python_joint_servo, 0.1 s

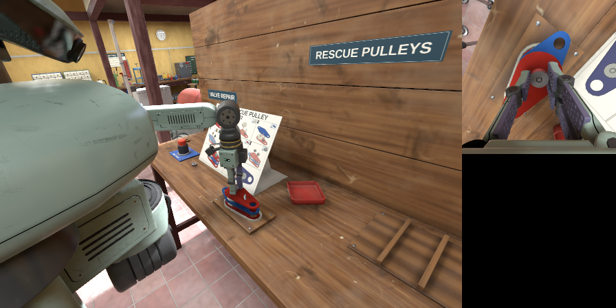R joints -76 113 73 127 62 89 -162, 573 34 78, 0 1 -100, 95 30 0, 24. Torso joints 605. Base. Camera 123 -324 467, 71 57 -42, 59 -80 -8
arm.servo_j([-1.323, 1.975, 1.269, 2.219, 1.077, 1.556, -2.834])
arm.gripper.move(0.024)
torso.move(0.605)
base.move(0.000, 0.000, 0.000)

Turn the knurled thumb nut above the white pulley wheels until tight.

arm.servo_j([-1.306, 1.923, 1.253, 2.221, 1.106, 1.599, -2.658])
arm.gripper.move(0.013)
torso.move(0.606)
